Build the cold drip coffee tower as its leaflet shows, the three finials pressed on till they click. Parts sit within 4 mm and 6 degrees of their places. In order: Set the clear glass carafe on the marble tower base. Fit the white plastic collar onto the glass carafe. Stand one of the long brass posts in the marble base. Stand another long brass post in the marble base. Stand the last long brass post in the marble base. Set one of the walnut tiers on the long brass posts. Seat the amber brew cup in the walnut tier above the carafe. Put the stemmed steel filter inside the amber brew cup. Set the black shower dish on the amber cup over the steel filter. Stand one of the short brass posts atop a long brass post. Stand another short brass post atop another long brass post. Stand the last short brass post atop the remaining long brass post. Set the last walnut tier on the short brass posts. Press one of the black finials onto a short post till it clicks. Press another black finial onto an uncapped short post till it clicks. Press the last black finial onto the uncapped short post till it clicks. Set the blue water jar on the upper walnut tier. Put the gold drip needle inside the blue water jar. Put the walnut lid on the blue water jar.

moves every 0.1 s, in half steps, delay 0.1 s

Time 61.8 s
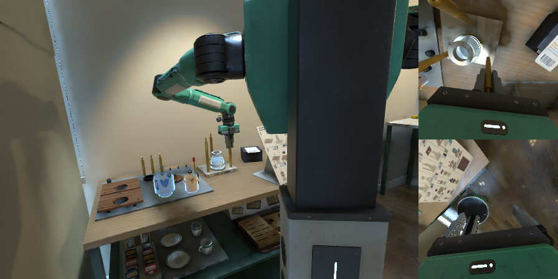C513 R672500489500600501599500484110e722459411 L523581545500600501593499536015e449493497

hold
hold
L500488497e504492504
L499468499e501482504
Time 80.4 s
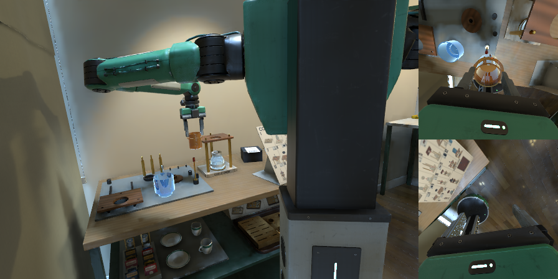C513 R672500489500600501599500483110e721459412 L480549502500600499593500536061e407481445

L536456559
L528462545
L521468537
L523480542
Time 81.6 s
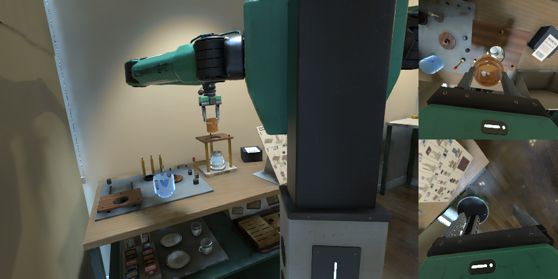C513 R672500489500600501599500484110e722459412 L500541540501600499593500536061e428478480

L512512522
L505504509
L500500500
hold
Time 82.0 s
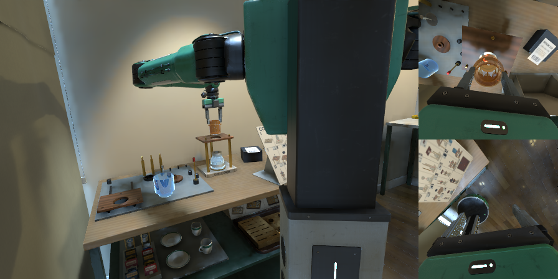C513 R672500489500600501599500484110e722459411 L504544546501600499593499536061e432480485

hold
hold
hold
L500506497
L500514497
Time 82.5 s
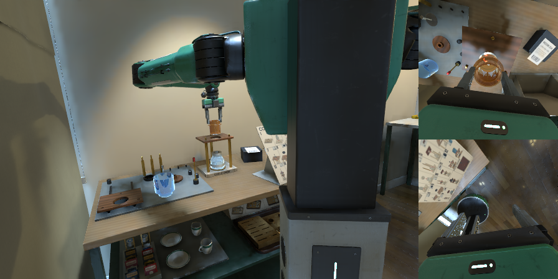C513 R672500489500600501599500483110e722459411 L503544546501600500593499536061e432480485

L499518496
L499516496
L500518497
L500520497
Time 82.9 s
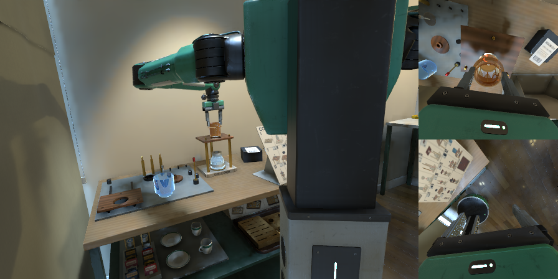C513 R672500489500600501599500483110e722459411 L503548545501600500593499536061e432481485

L500524497
L499528499501500501500
L499530499
L500530497
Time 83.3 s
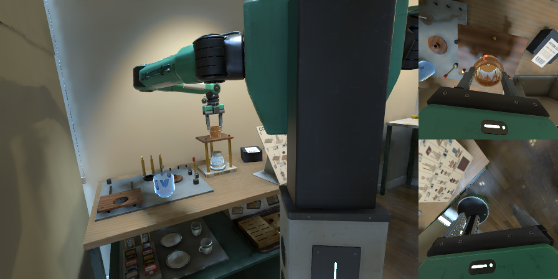C513 R672500489500600501599500484110e722459411 L503553545500600500593500536061e433484485

L499530499e510508507
L499530499e510508507
L500522497e504504504
L499516496
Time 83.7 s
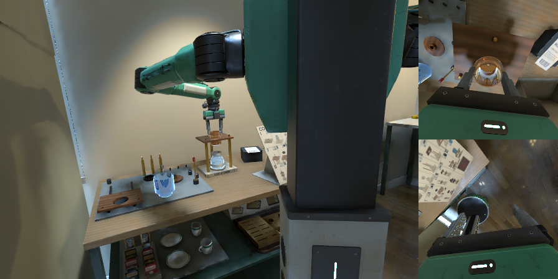C513 R672500489500600501599500484110e722458411 L504560546500600500593500536061e434485486

hold
hold
hold
hold
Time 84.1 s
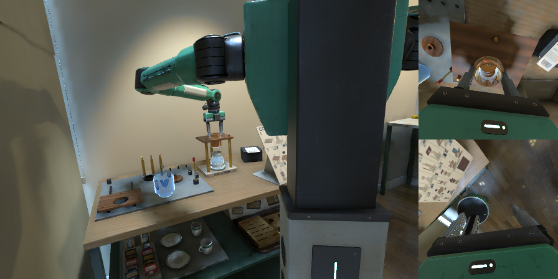C513 R672500489500600501599500483110e721459412 L503562545500600500593500536061e434486486

L499500499500500500513
hold
hold
hold
L500488497
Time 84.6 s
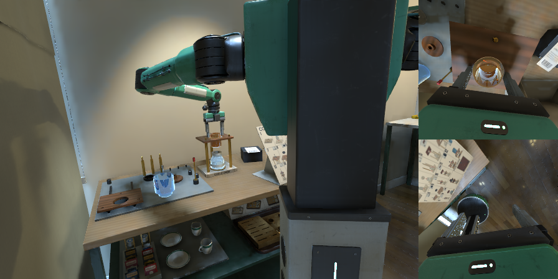C513 R672500489500600501599500483110e721459412 L503563545500600500593500536074e434486486

L500470497
L494454497500500500460
L486448497500500500460
L469456496500500500466
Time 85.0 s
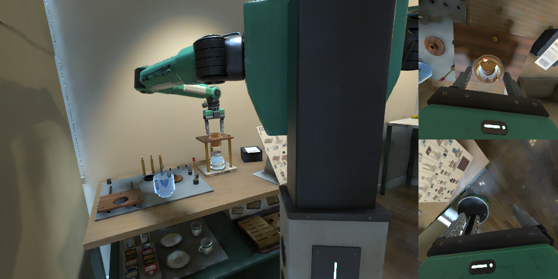C513 R672500489500600501599500484110e721459412 L503557545500600500593500536066e433484485

L449474496
L428490493
L410500491e459496453
L398508491e459496451
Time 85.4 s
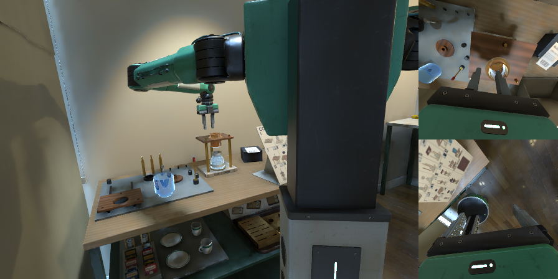C513 R672500489500600501599500484110e721459412 L493551545500600500593500536034e427482479

L394516492e463498452
L398526491
L407530491
L420534493
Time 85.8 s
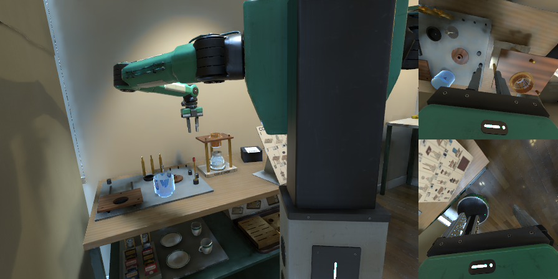C513 R672500489500600501599500483110e722459411 L471555543500600500593500536032e419482468

L434540494
L437552494
L431564494
L425570493
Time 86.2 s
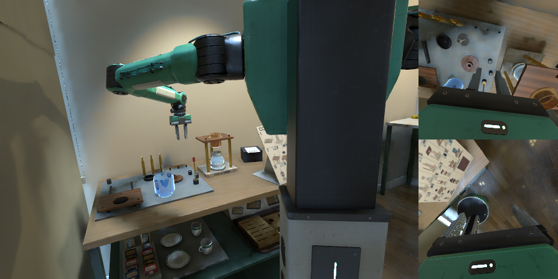C513 R672500489500600501599500483110e722459412 L456564542500600500593500536032e415484462

L422574490
L422572490
L427568492e503512503
L437560494500500500500
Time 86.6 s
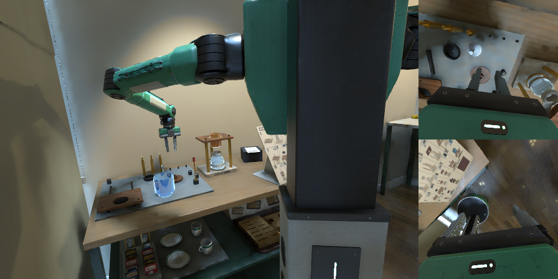C513 R672500489500600501599500484110e721459412 L440580541501600499593500536032e414488459

L449548496
L462536495
L475522496
L486510497
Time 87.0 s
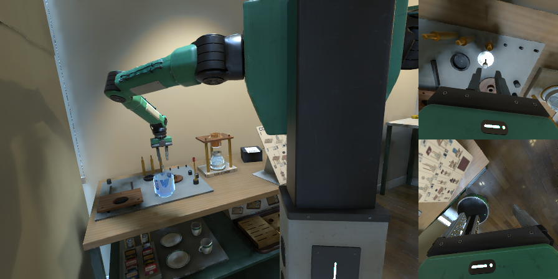C513 R672500489500600501599500483110e721459412 L428592541501600499593500536032e415491460

L494504497
hold
hold
L501496499
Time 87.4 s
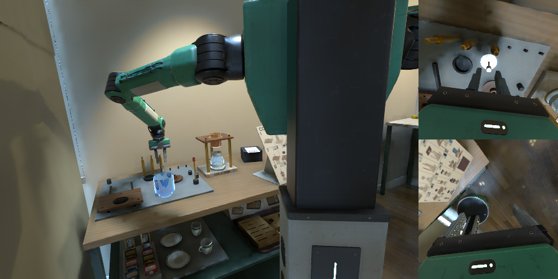C513 R672500489500600501599500484110e721459412 L426594541501600499593500536032e415491461

hold
hold
L501496499
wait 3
L503510497
L503522497
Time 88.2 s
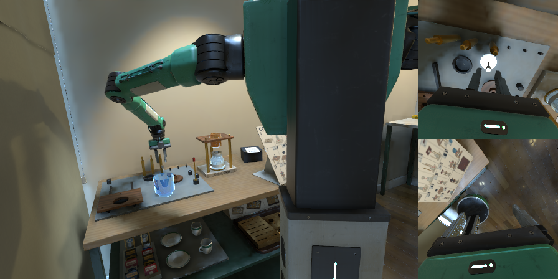C513 R672500489500600501599500484110e721459412 L426593541501600499593500536032e415491461

L501530499
L500530497
L501522499
L501514499
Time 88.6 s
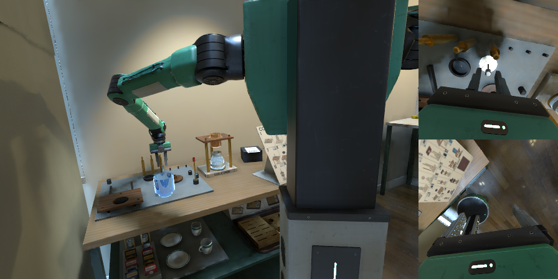C513 R672500489500600501599500483110e721459412 L426599541501600499593500536032e416494463

L500506497501500499500
L500500497
hold
hold
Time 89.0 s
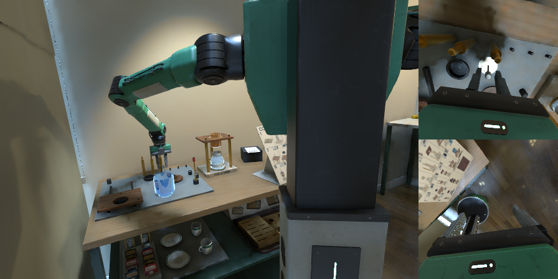C513 R672500489500600501599500484110e721459412 L426602541501600500593499536032e417495463

L501498499501500501468
hold
hold
hold
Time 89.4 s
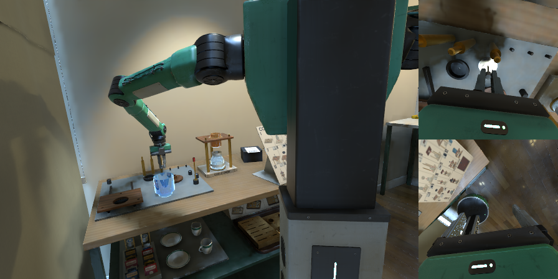C513 R672500489500600501599500483110e721459412 L427602541501600500593499536013e417495463

L500496497
L500492497
L501482499
L506464500
L514444503
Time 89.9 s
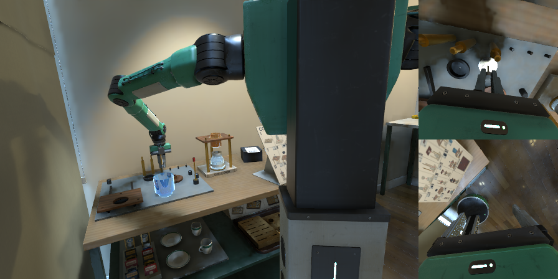C513 R672500489500600501599500484110e721459412 L427600541501600500593499536013e416494462

L531426507
L548414510e496468498
L562410513
L567410516
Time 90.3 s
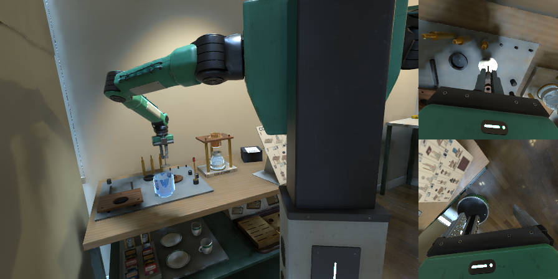C513 R672500489500600501599500483110e722459412 L432586542501600501593499536013e414489460

L570410516
L570408514
L572408512
L569412509
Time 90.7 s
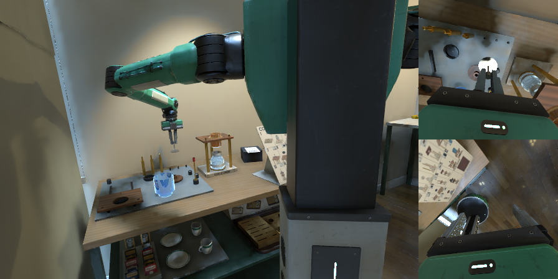C513 R672500489500600501599500483110e722459412 L447567546500600500593500536013e415485462

L565418508
L558430506e515480527
L548446504
L551458502
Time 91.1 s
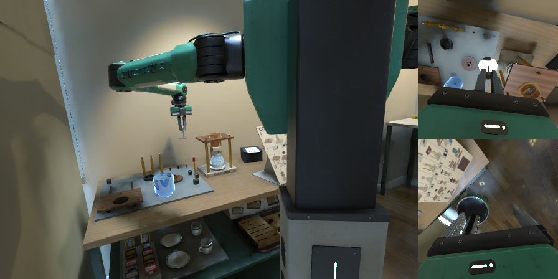C513 R672500489500600501599500483110e722459412 L461550548500600500593500536013e417481466

L564466498
L579470500
L592470499
L596478495e538490547
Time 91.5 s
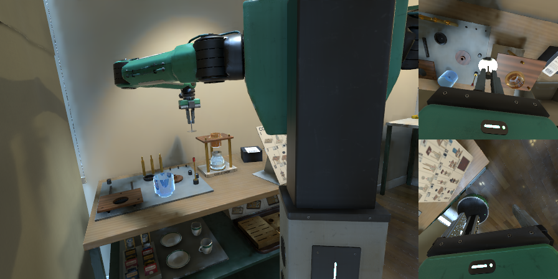C513 R672500489500600501599500483110e722459412 L474542548500600500593500536013e421479471

L598492490e538494547
L590504487e537500542
L575510487e536502538
L556508489
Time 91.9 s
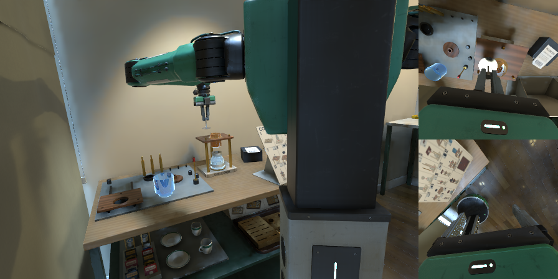C513 R672500489500600501599500484110e722459412 L494540547500600500593500536013e428478480

L538506491
L521502494
L507500496501498499500
hold
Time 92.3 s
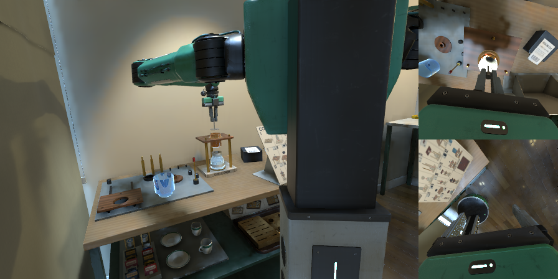C513 R672500489500600501599500484110e722459411 L503542545500600500593500536013e432479485

hold
hold
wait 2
L497500497
hold
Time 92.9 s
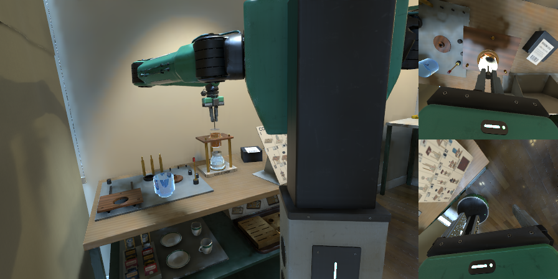C513 R672500489500600501599500483110e722459411 L503542545501600500593499537013e432479484

hold
hold
L500506497
L501514499499500499500
L501518499
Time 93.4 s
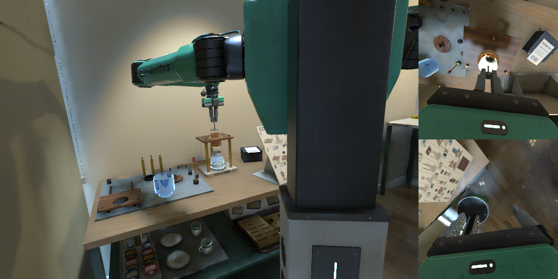C513 R672500489500600501599500484110e722459411 L503543545501600500593499537013e432479484

L500518497
L500518497
L500520497
L500524497
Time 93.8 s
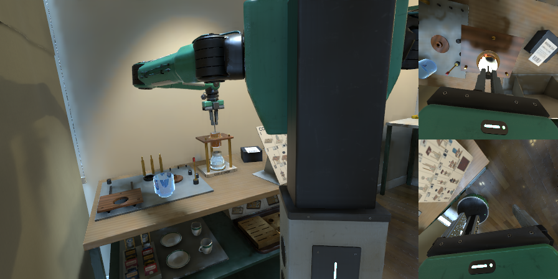C513 R672500489500600501599500484110e722459411 L503547545501600500593499537013e432481485

L499530499
L499534499
L499534499
L500534497
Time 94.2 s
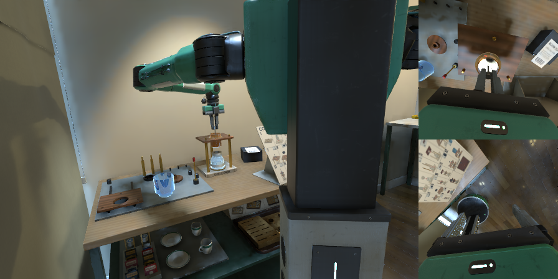C513 R672500489500600501599500484110e722459411 L503554545501600500593499537013e433483485

L500532497
L500534497
L499532499e510508507
L499524499
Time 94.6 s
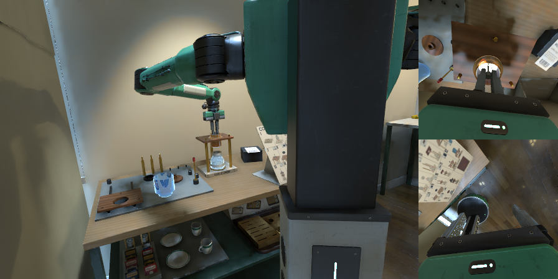C513 R672500489500600501599500484110e722459411 L504561545501600500593499537013e434487486

L497514497
hold
hold
hold
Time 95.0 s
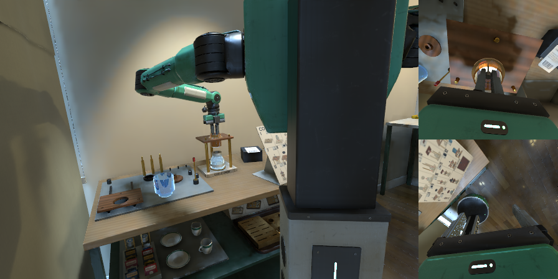C513 R672500489500600501599500484110e722458411 L503565545501600500593499537013e434487486

L499500499500500500510
L499500499500500500508
hold
hold
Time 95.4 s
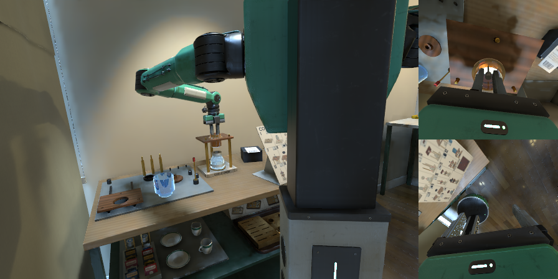C513 R672500489500600501599500483110e722458411 L503566545501600499593499537021e434487486

L501496499
L501480499
L499462499
L496446498
L493440496500500500540
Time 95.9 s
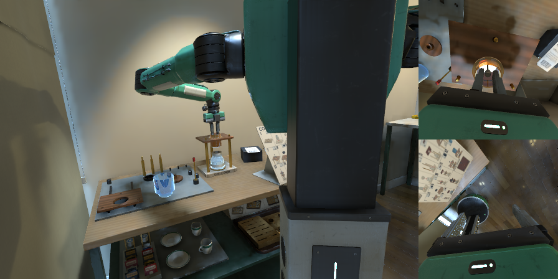C513 R672500489500600501599500484110e722458411 L504562545501600500593499537021e434486486

L478450494500500500540
L458466490500500500540
L435484487500500500528
L420494482e459490456
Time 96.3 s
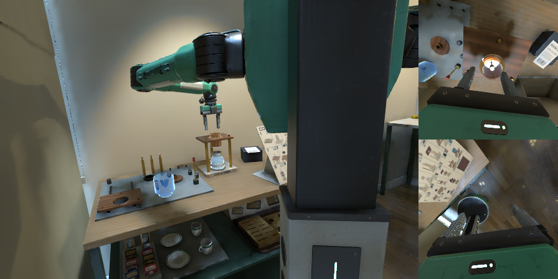C513 R672500489500600501599500484110e722458411 L499552544501600500593499537069e430483482

Re498504504 L406504479e456492448
L399508480
L397520478
L400538478499500501500
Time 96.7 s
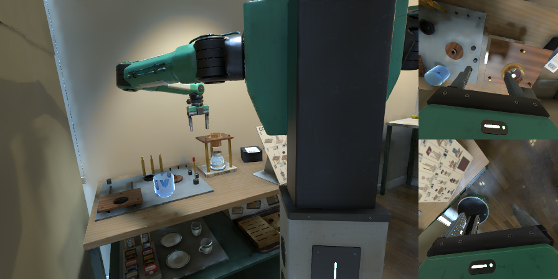C513 R672500489500600501599500483110e721459411 L480552541502600500593499537078e420481470

L411544482
L421548483
L424556483
L421562483
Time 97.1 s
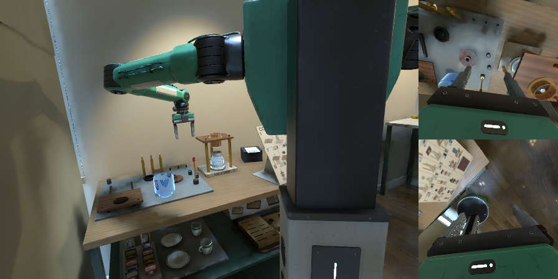C513 R672500489500600501599500483110e721459412 L461561537501600499593499537078e414484460

L417566482
L417566482
L417566482e495504489
L420566482
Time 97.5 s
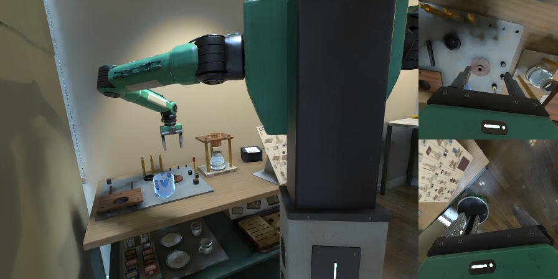C513 R672500489500600501599500484110e721459412 L443576534501600499593499537078e411486454

L420564485
L419566480
L423564482
L427558483501500501500
